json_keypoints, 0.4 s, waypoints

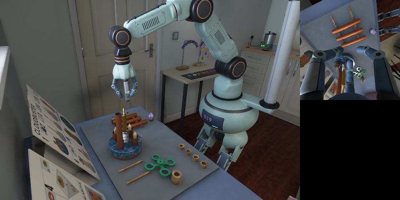R 534 -137 179, -8 -2 -100, -59 81 3, 38, tips 0 -27 147, 24 14 147, -23 14 146. Base. Camera 896 515 509, -54 -72 -43, -80 60 1
{"arm": {"points": [544.1, -134.9, 298.8, 551.6, -161.0, 178.3, 517.0, -113.9, 180.1], "thumb": [0.0, -27.1, 146.9], "index": [23.9, 13.7, 147.2], "middle": [-23.1, 14.0, 146.1]}, "base": [0.0, 0.0, 0.000]}

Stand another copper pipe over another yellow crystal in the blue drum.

{"arm": {"points": [491.6, -229.6, 215.2, 494.9, -221.0, 92.0, 490.6, -165.1, 109.8], "index": [23.9, 13.6, 147.3], "middle": [-23.1, 13.8, 146.1]}}
